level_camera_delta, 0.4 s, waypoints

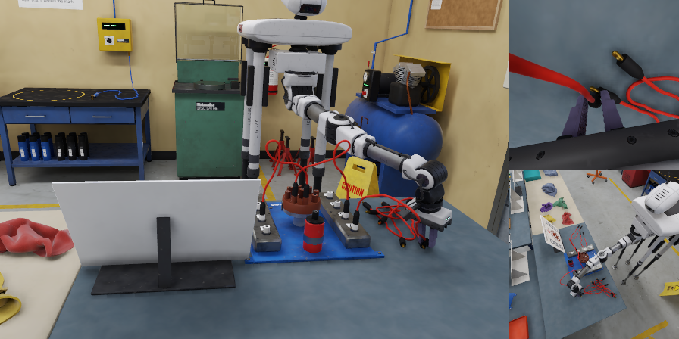R 524 575 1054, 19 97 16, -61 -1 79, 21. Base. Camera 605, 1 33 94, 100 -4 0

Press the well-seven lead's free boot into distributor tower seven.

R500496500500500500479 B500500500
